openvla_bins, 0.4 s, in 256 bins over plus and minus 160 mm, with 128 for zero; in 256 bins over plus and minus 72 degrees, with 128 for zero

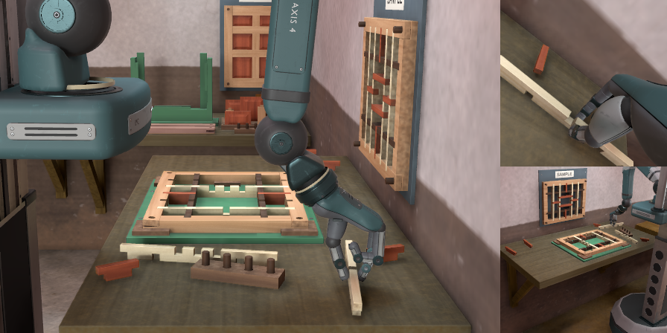R 157 159 1057, 0 96 27, 100 3 -9, 3, tips 15 32 124, 16 57 126, 6 44 74. Base. Camera 413, 1 -97 -22

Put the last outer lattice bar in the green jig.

128 118 126 128 128 128 0 129 135 126 129 122 126 128 128 125 128 128 128
